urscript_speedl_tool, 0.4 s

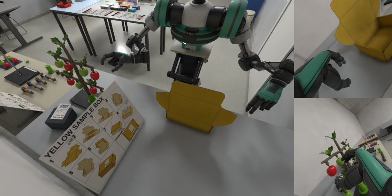R -233 428 611, -61 17 -78, -77 -37 52, 57, tips 15 11 124, 24 83 125, 6 83 125, -10 40 66, -21 39 60. L 478 569 407, -16 98 -14, 74 21 64, 47, tips 15 -16 124, 24 -78 125, 6 -78 125, -9 -40 66, -21 -39 60. Base. Camera 1497, -5 75 66, 100 6 0

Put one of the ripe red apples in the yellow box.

speedl(in_tool([0.003, 0.011, 0.148, 0.00, 0.00, 0.00]), a=5) # right
rq_move(103) # right
set_thumb([0.000, 0.000, 0.000]) # right
set_index([0.000, 0.000, 0.000]) # right
set_middle([0.000, 0.000, 0.000]) # right
set_ring([0.000, 0.000, 0.000]) # right
set_little([0.000, 0.000, 0.000]) # right
speedl(in_tool([0.000, 0.000, 0.000, 0.00, 0.00, 0.00]), a=5) # left
rq_move(130) # left
set_thumb([0.000, 0.000, 0.000]) # left
set_index([0.000, 0.000, 0.000]) # left
set_middle([0.000, 0.000, 0.000]) # left
set_ring([0.000, 0.000, 0.000]) # left
set_little([0.000, 0.000, 0.000]) # left
set_base([0.000, 0.000, 0.000])
